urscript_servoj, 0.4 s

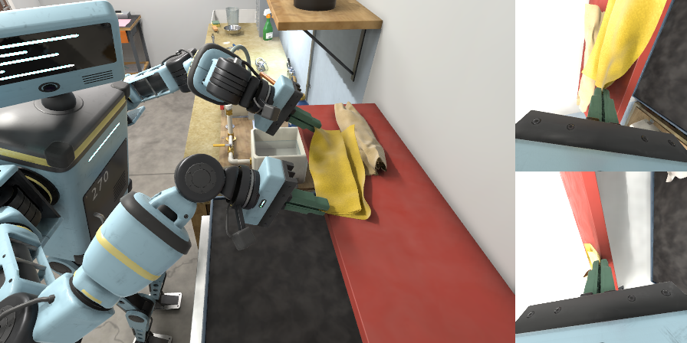R joints 113 47 -70 94 -126 61 -48, 666 -258 369, 92 14 -37, -36 -6 -93, 2. L joints 130 -7 -86 52 53 -82 -23, 665 -40 390, 86 13 -50, -50 -7 -87, 2. Torso joints 485. Base. Camera 590 -599 746, -6 74 -67, 100 9 0
servoj([1.9783, 0.8283, -1.2215, 1.6439, -2.1948, 1.0723, -0.8352]) # right
rq_move(249) # right
servoj([2.2655, -0.1214, -1.5004, 0.9150, 0.9317, -1.4327, -0.4025]) # left
rq_move(251) # left
set_torso([0.485])
set_base([0.000, 0.000, 0.0000])

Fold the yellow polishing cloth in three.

servoj([2.0393, 0.7955, -1.2078, 1.5782, -2.1047, 1.1471, -0.9065]) # right
rq_move(255) # right
servoj([2.3004, -0.1256, -1.4742, 0.9193, 0.9475, -1.4703, -0.4162]) # left
rq_move(255) # left
set_base([0.000, 0.000, 0.0001])
